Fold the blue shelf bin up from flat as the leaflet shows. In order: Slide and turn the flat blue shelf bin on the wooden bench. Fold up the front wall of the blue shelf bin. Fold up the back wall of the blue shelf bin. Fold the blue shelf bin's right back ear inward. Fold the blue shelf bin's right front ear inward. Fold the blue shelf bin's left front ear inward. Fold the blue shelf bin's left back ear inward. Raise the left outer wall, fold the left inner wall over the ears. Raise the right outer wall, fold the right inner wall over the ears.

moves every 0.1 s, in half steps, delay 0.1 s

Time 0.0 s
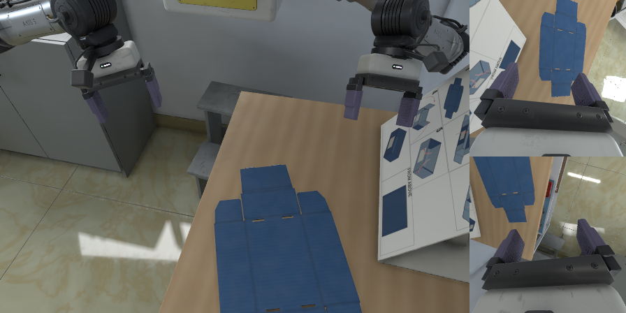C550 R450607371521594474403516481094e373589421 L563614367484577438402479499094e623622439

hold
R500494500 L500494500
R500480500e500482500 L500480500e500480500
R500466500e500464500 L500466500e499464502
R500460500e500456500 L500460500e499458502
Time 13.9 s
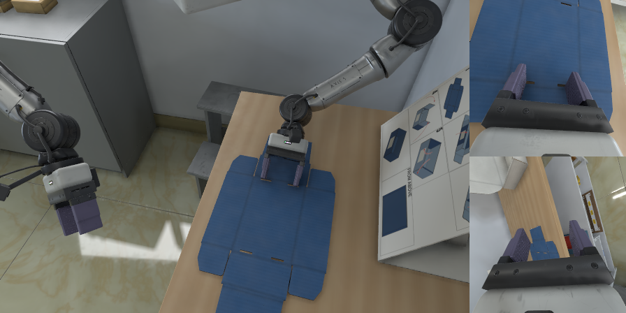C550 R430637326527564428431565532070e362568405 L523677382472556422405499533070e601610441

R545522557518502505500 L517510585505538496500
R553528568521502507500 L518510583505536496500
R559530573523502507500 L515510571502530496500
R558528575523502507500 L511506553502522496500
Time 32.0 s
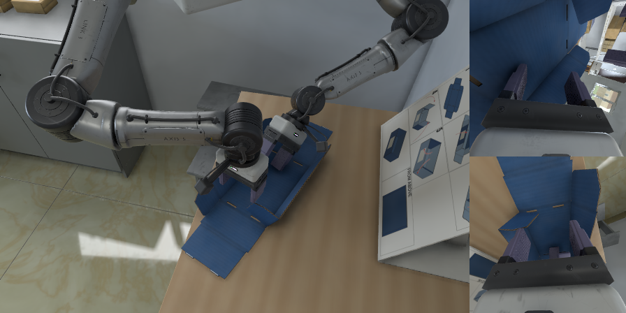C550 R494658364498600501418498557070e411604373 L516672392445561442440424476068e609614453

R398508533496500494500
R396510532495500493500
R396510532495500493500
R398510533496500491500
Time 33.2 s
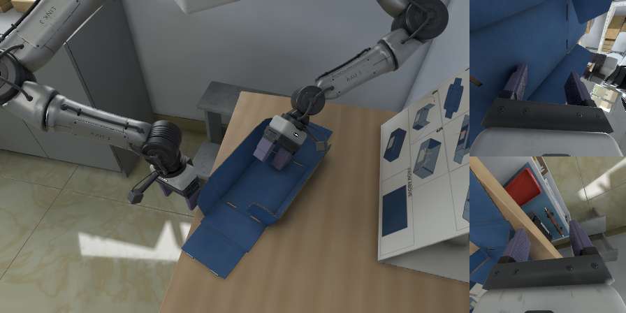C550 R467677368509599494418510557070e389602385 L516672392445561442440423476068e609614453

R549494483
R550494499
R548494511
R541498526
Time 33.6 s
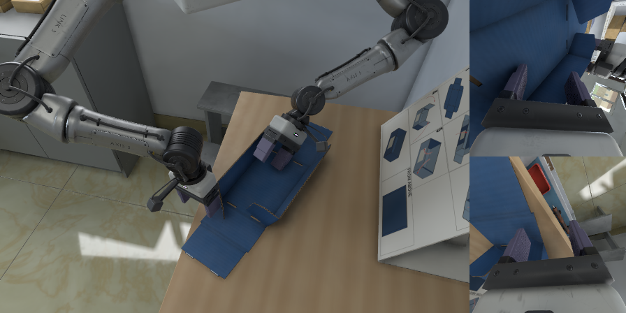C550 R478676365508599494418510557070e398607381 L516672392445561442440423476068e609614453

R534500535
R523502539
R515502532
R506500519
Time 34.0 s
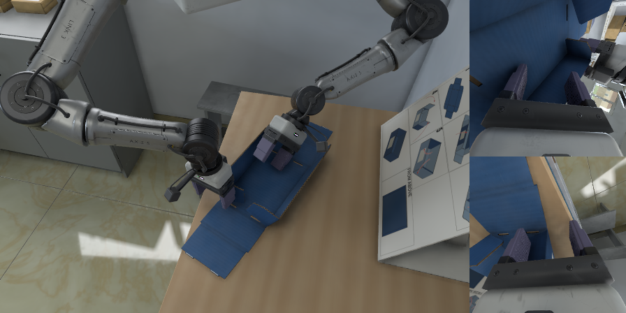C550 R485676372509599494418511557070e402610381 L516672392445561442440423476068e609614453

hold
hold
hold
hold
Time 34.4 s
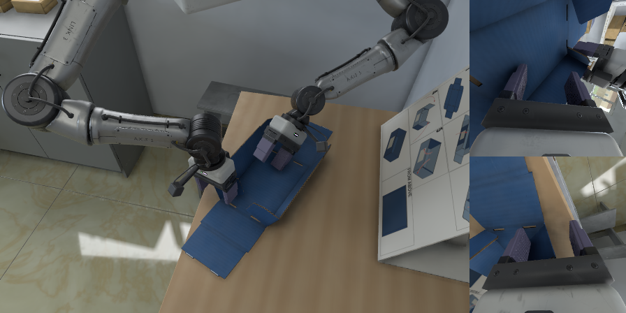C550 R485676373509599494418511557070e402610381 L516672392445561442440423476068e609614453

hold
R505500507501500503460 L497520501498500499495
R513498514503500504460
R517498515504500505460
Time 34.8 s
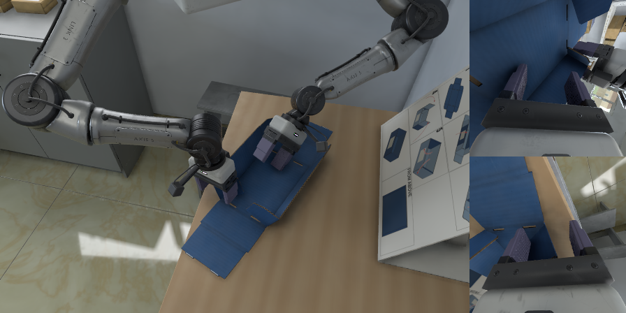C550 R486676374508600494418510557070e404611380 L516672392446561442440424476068e609614453

R513498514504500505500
R508500511503500504500
R507500508503500504460
R504498506501500503460
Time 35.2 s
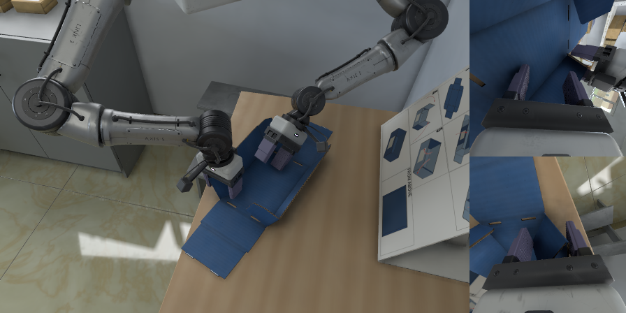C550 R489675376505600497418506557055e407612379 L516673392446561442440424476061e609615453

R503500504501500503490
R501500503502500501490
R499500502500500500490 L496510500499498502500
R497500501500500500490 L499488502503494504500
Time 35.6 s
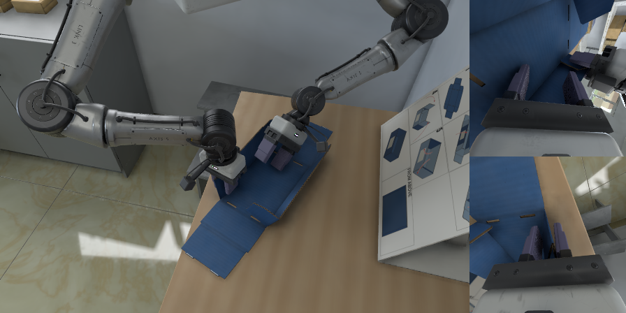C550 R490675377504600498418504557015e408613379 L516673392446561442440424476061e609615453

R497502501500500500492 L505462503506488505500
R500504500500500500490 L520440506513474509500
R502506501500500500485 L534434508522458514500
R502508501 L537438512528452516500
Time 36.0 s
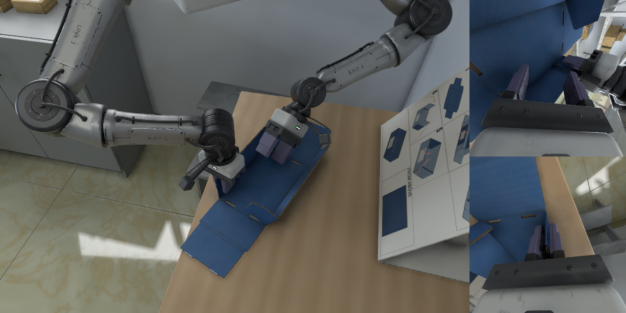C550 R490675377504600497418505557010e408613379 L519664393452563440448424462063e613612455

R499510502 L532448516529452517500
L519466523528452516500
L503484533528452515500e488526510
L491496538530452516500e479534505
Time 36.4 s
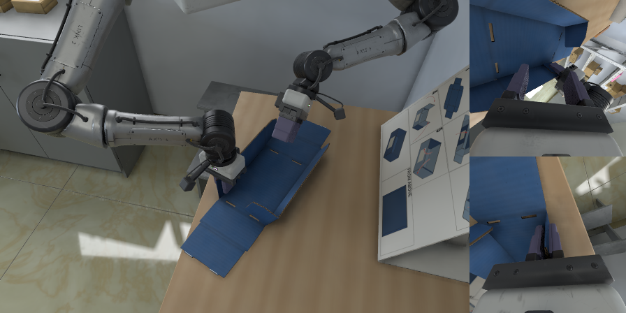C550 R490676377504600497418505557008e408613379 L525654397466571439477430432063e614614459

L489500539528450516500e472540506
L488504541528450515500
L487502543528452515500
L487502543528452515500
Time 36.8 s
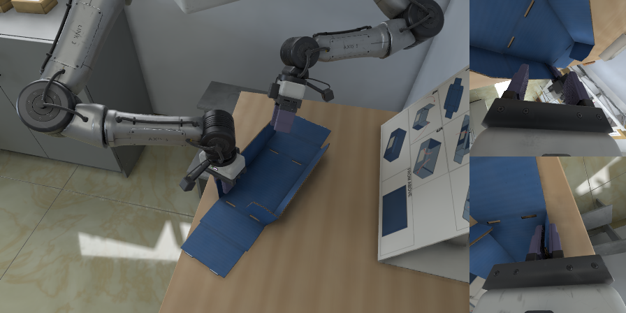C550 R490676377504600497418505558008e408613379 L522654406478581445514447416063e608623461

L486504545528452515500
L480506553529452517500
L475508561529452517500
L470512568528452515500
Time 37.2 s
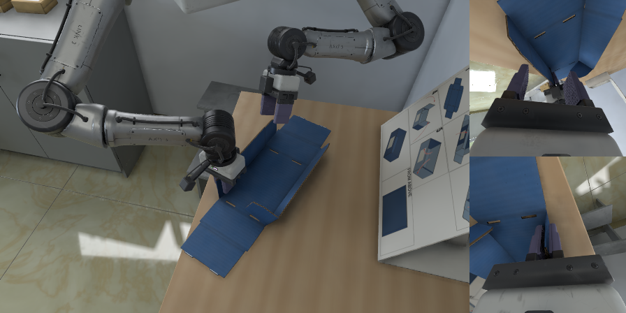C550 R490676377504600497418505558008e408613379 L519655415485588455545466417063e602630463

L465516572528452515500
L464528574529454513500
L469542565529458510500
L484570539521474504500e478530543
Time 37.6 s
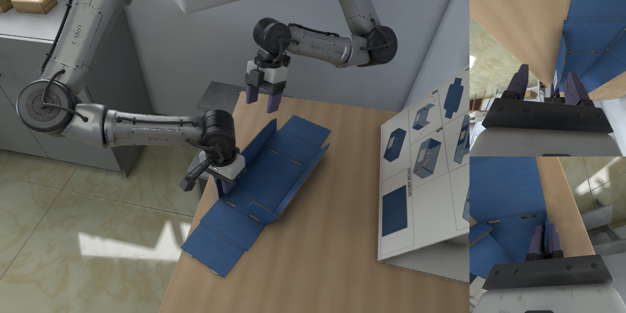C550 R490676377504600497418505558008e408613379 L512658430488595471575489435063e590642470

L502590510515490497500e499512529
L528574485514498491500e514496507
L544540471514500489500
L548514464514502489500
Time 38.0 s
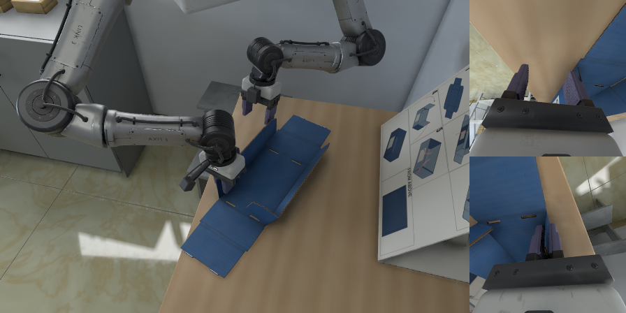C550 R490676377504600497418505558008e408613379 L514675433493598484582497444063e590645476

L539502459514502491500
L524498454511500492500
L510498449511500492500
L494498450510500494500
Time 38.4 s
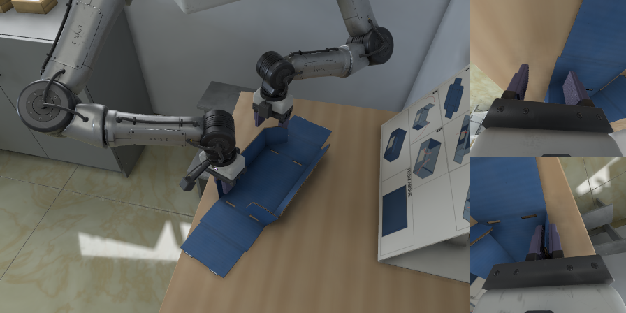C550 R490676377504600497419505558008e408613379 L521676425499600492582497443063e590642471

L483498455507500495500
L475500465
L474500471501500498500
L484500483
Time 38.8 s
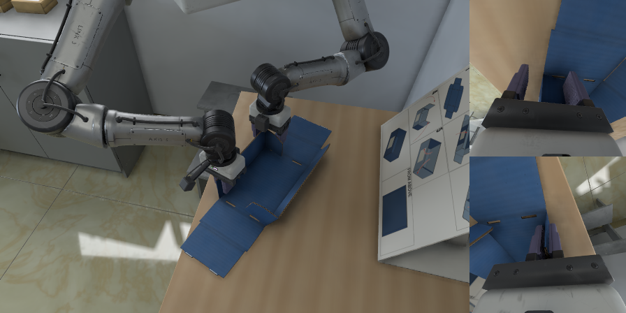C550 R490676377504600497419505558008e408613379 L518676416502600498582497443063e584641462

L494500495
hold
hold
hold
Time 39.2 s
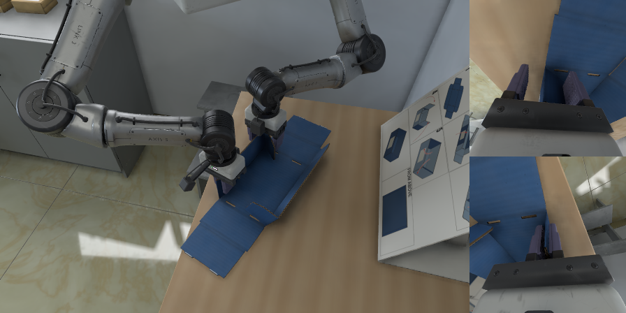C550 R490676377504600497418505558008e408613379 L516676413503600498582497443063e582641460

L494500495500500500460
L489498487500500500460
L486496484500500500460
L489496486500500500460
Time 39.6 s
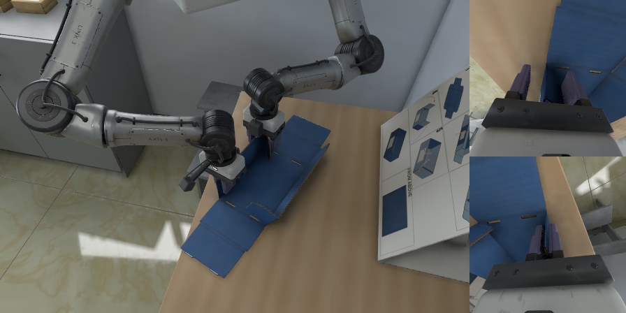C550 R490676377504600497418505558008e408613379 L514675412503600498582497443052e580641458

L492498489500500500462
L493500492
L494500495
L496498495
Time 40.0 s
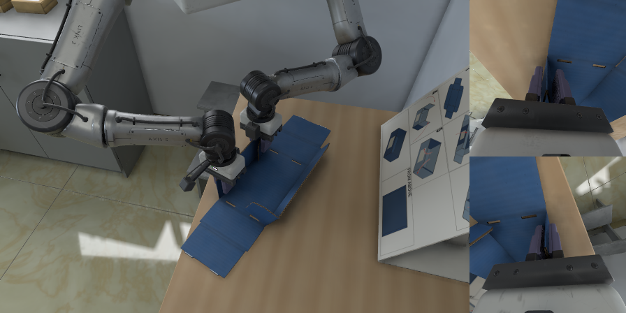C550 R490676377504600497418505558008e408613379 L512675409503600498582497443012e578640456

hold
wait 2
L499498497499500502540
L498496499499500502540
L500494500500500500540
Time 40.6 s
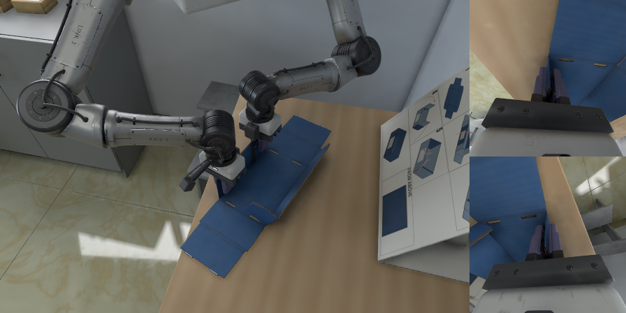C550 R490676377504600498419505558008e408613379 L512675409503600498582496443010e578640456

L500492500500500500540
L500492500500500500540
L500486500500500500532
L500468500e515476476
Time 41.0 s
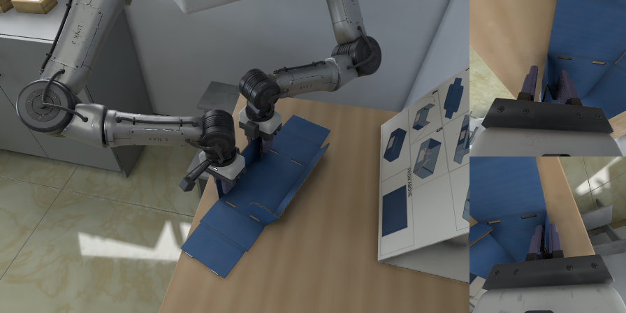C550 R490676377504600497418505557008e408613379 L512673409503600498582496443039e578640455

L503446499e530452455
L513428496502500501500e543432443
L529424492e556418443
L559452485503500504500e573426472
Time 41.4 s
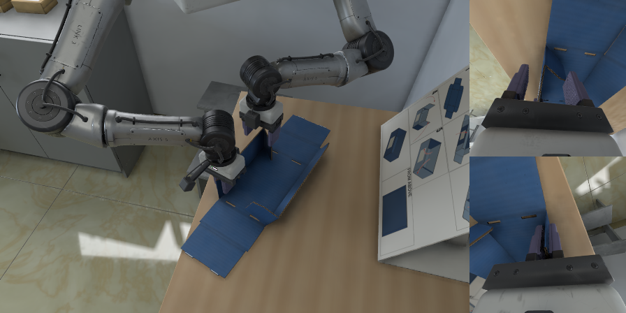C550 R490676377504600497418505557008e408613379 L513663408503600498582497443062e583631447

L587486480504500505500e579452512
L600504477506498505500e575472534
L600508473505500507500
L600508473504500506500
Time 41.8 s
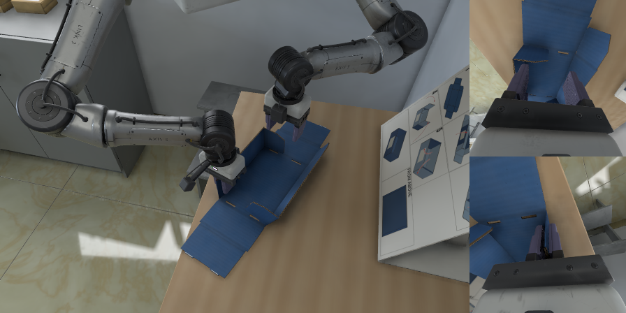C550 R490676377504600497418505557008e408613379 L529657404500600500582500443062e598619447

L599506474504500505500
L599506474504500505500
L600508473504500506500
L600508473
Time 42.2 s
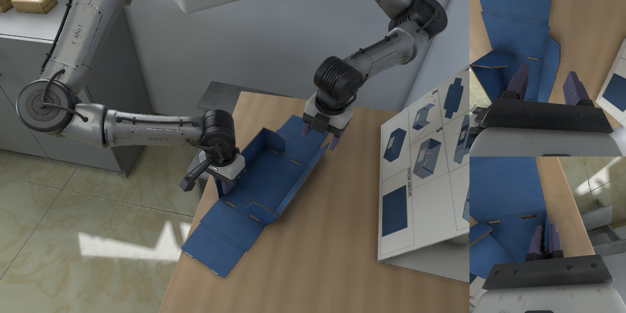C550 R490676377504600497418505557008e408613379 L553659397495600504582507443062e612614457

L592514475503500504500
L564544486503500504500
L529576497e491532518
L490582515
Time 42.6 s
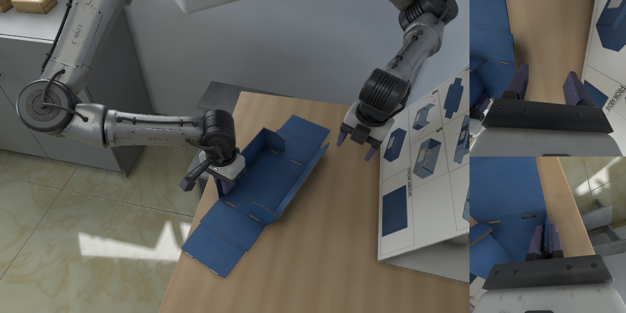C550 R490676377504600497418505557008e408613379 L569663393491599506582510443062e616612460

L462568530
L449538539
L443510540
L444494534
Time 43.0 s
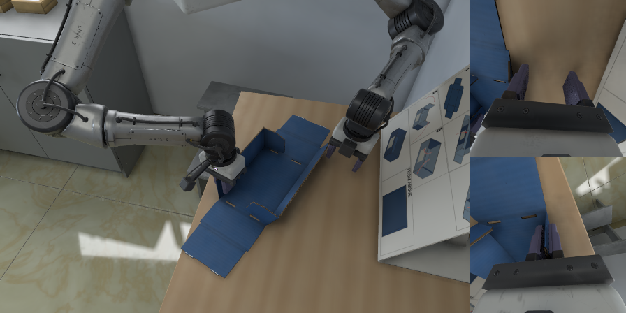C550 R490676377504600497418505557008e408613379 L562677399492599506582510443062e612621464

L447494524
L449496507
L449496494
L454498481
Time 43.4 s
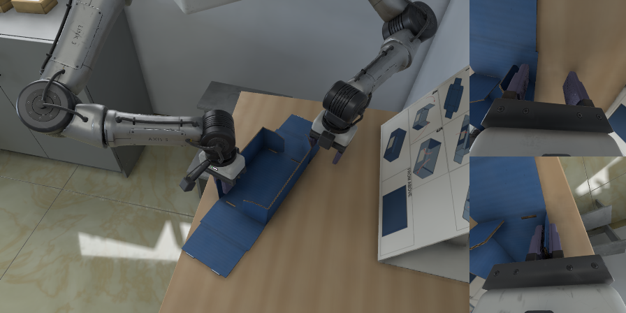C550 R490676377504600497418505557008e408613379 L552676403492600506582510443062e609623463

L462498469
L474500464
L482500466
L490500479
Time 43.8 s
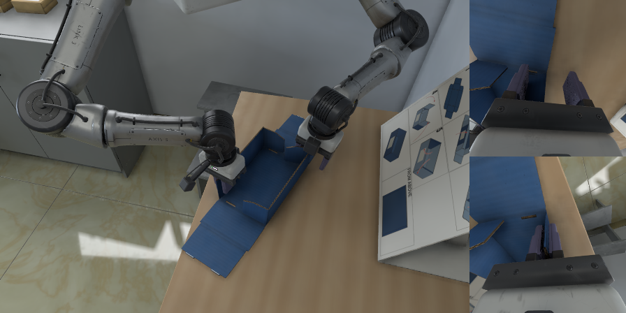C550 R490676377504600497418505557008e408613379 L544676396492599506582510443062e601625454

hold
hold
hold
hold
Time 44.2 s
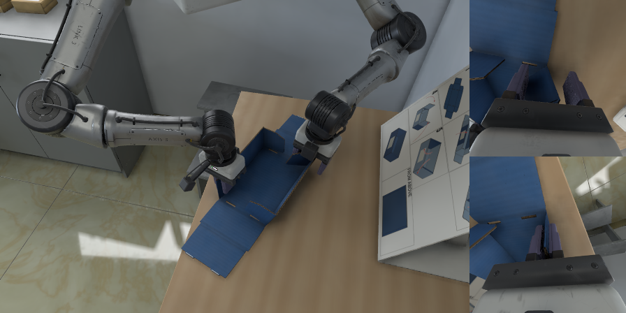C550 R490676377504600497418505557008e408613379 L543676394492599506582510443063e600624454

hold
L502502501
hold
hold
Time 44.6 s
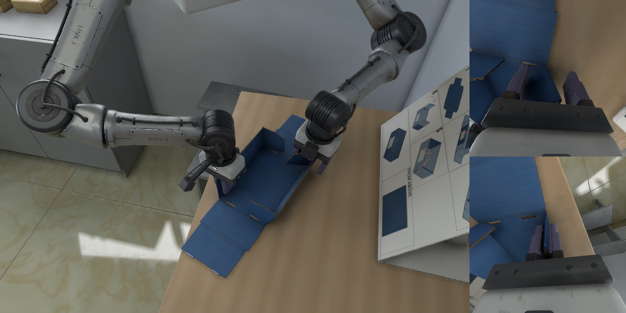C550 R490676377504600497418505557008e408613379 L543676394492599506582510443063e600625454

hold
L494500495500500500460
L489498487500500500460
L485496486500500500460
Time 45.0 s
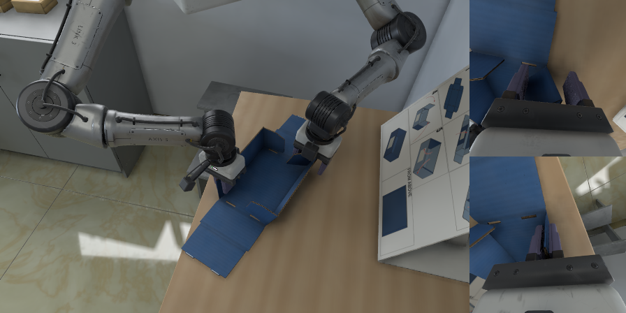C550 R490676377504600497418505557008e408613379 L543676394492599506582510443062e600625453

L488496489
L491498491500498500460
L493498492500498500490
L492498494500500500469
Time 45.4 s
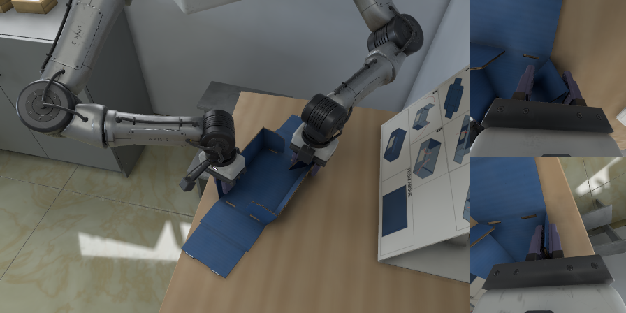C550 R490676377504600497418505557008e408613379 L540675391492599506582510444040e597624451

L494500495
hold
hold
hold
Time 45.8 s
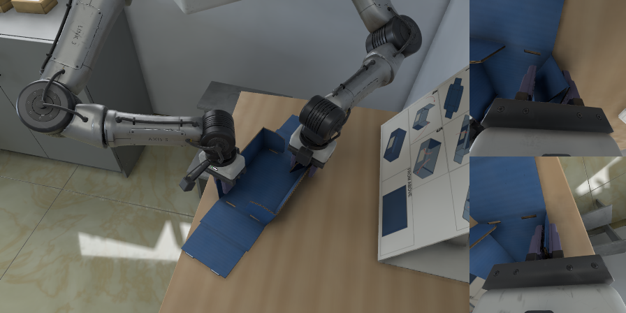C550 R490676377504600497418505557008e408613379 L539675390491599506582510444036e596624449

hold
hold
L501500503
hold
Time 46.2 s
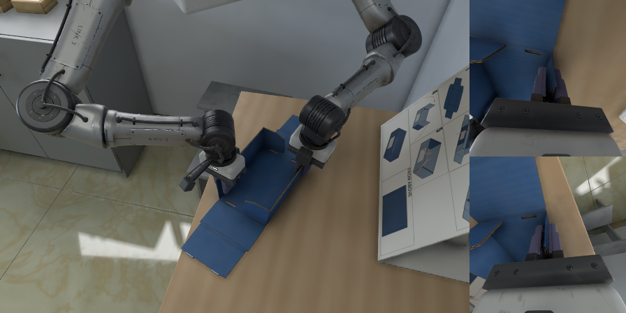C550 R490676377504600497418505557008e408613379 L539675390491599506582511444010e596624450

hold
L504500502500500500540
L504498502500500500540
L504496502500500500540
L502494501498500499540
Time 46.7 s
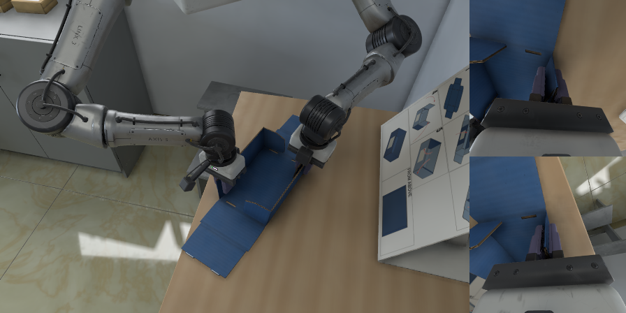C550 R490676377504600497418505557008e408613379 L539675390491599506582511443018e596624450

L500492500498500499540
L500486500501500498540
L500464500500500500540
L499442502500502500540
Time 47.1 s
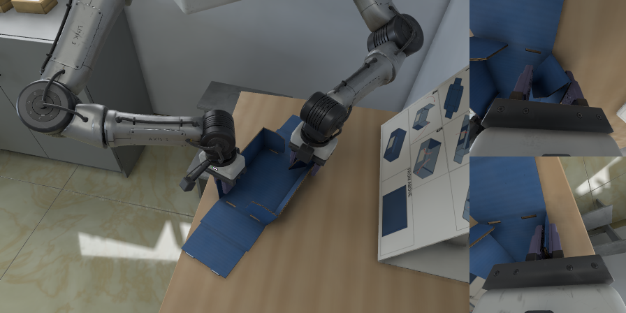C550 R490676377504600497418505557008e408613379 L539672390492599506582510443054e597624449

L503428513500510500536
L505426525497522501500e530464495
L510454541496540500500
L515486555496552500500
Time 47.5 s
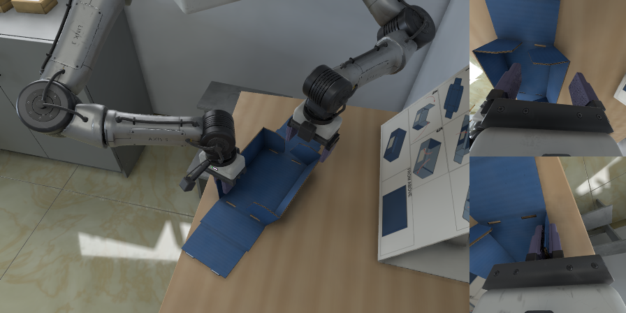C550 R490676377504600497418505557008e408613379 L540656395492600505571509430094e603616449

L513504563496558500500
L514504564494560499500
L515504562494560499500
L515504562494558499500
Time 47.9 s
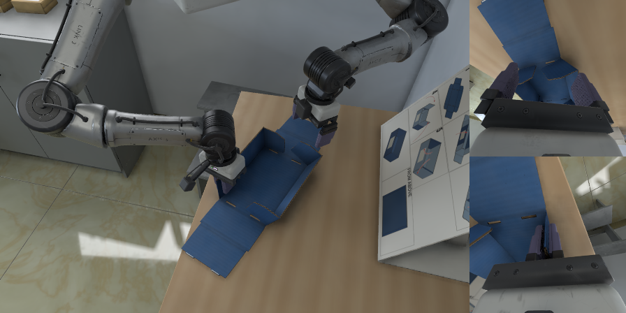C550 R490676377504600497418505557008e408613379 L543657407495600503539505408094e609615454

L512506560496558500500
L511508557496558500500
L506514550493558501500
L501520541493558501500
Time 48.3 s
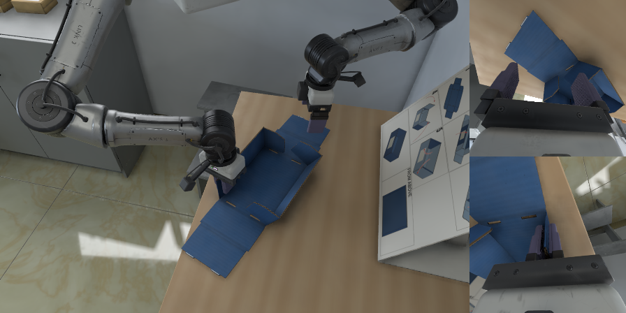C550 R490676377504600497418505557008e408613379 L545659421496600500491499400094e618612463

L500526536494558499500
L498528535496558500500
L496538534496556500500
L496550529496548500500
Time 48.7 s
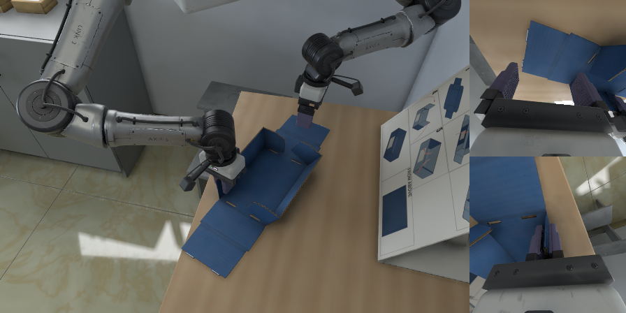C550 R490676377504600497418505557008e408613379 L545665428495600497449495414094e620612466

L500556518496530500500
L501552507
L502530501
L499510502
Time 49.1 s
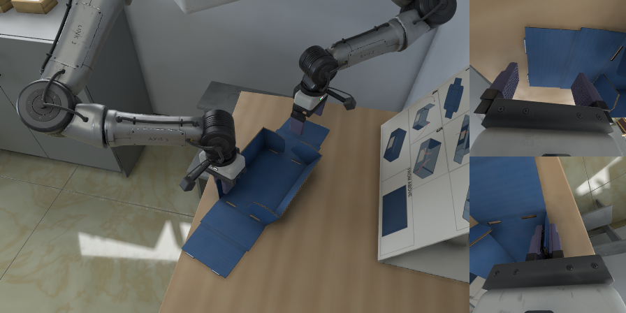C550 R490676377504600497418505557008e408613379 L545675430495600496438494422094e619614468

hold
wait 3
L500498500
L498498499
hold
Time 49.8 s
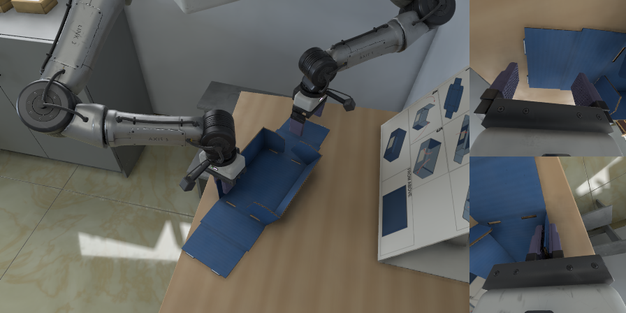C550 R490676377504600497418505557008e408613379 L545675430495600496439494421094e619615469

hold
hold
L500516500
L498530499
L496528500
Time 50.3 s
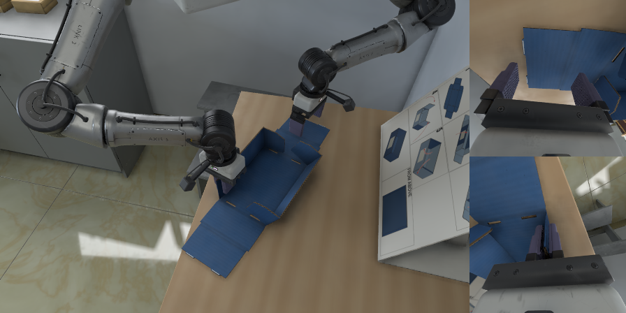C550 R490676377504600497418505557008e408613379 L545677430495600496439494421094e619615468

L496518498
L496510494
L494502490
L491500486
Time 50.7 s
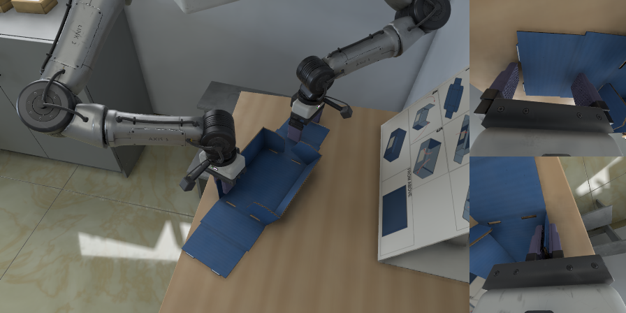C550 R490676377504600497418505557008e408613379 L544681429495600496438494421094e617617468

L492500489498498499500
L494496490487496491500
L496492491477492484500
L496488494472484493500
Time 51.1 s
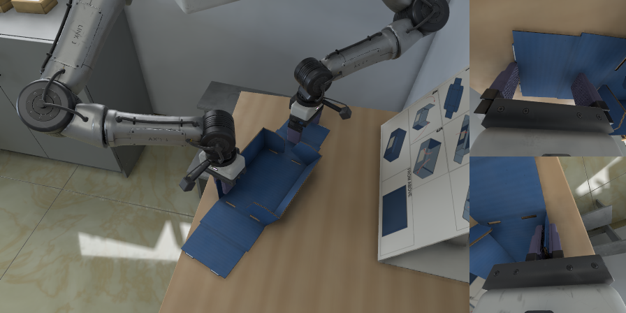C550 R490676376504600497418505558008e408613379 L543681428499600493440494420094e616618466

L500484496472480506500
L502482496469486516500
L500480500468494519500
L500476500467498521500
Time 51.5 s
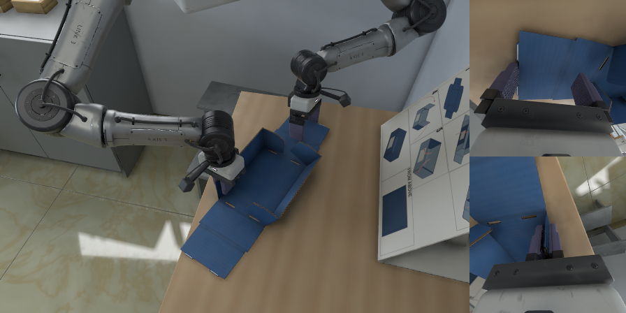C550 R490676376504600497418505557008e408613379 L544678427499596471450475417094e619620475

L499472502469500520500
L495466497477506515500
L490458493487510507500
L488444485494508504500e511476479
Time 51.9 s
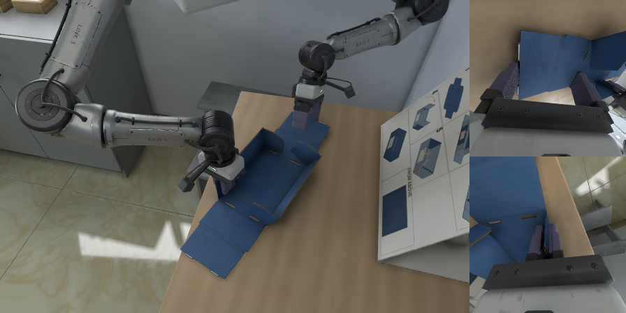C550 R490676376504600497418505557008e408613379 L544671427488588454452455425094e623618482

L486432479495502504500e507474465
L480424469501500503500e496474446
L472424459509502500500
L463432445515504497500
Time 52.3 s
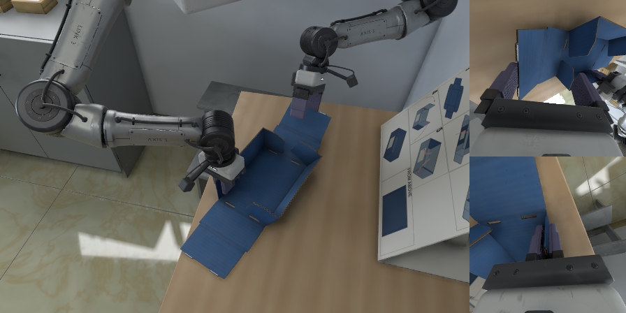C550 R490676376504600497418505558008e408613379 L541659423485587454451453427094e623613476

R501506503 L462444442520500497500
L476462454516486499500
L494480468513470502500
L506490471513456505500
